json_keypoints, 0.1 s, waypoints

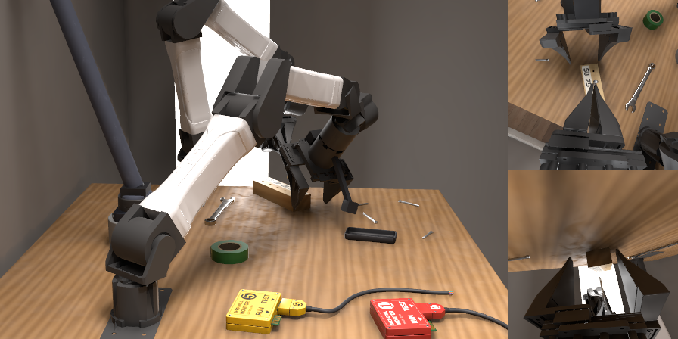R 312 180 23, -39 53 -75, -82 -57 2, 74. L 261 260 103, 21 -66 -72, -96 -28 -1, 3. Camera 265 -1215 458, -5 97 -26, 100 5 0
{"right": {"points": [358.7, 115.7, 112.9, 351.0, 206.5, 21.8, 273.6, 153.2, 23.7]}, "left": {"points": [236.4, 339.6, 190.1, 250.2, 257.1, 103.3, 272.0, 263.6, 103.6]}}

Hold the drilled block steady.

{"right": {"points": [325.7, 141.6, 122.7, 316.9, 230.3, 29.6, 240.6, 175.4, 32.0]}, "left": {"points": [213.1, 336.3, 188.5, 233.2, 255.0, 102.0, 252.1, 261.7, 102.4]}}
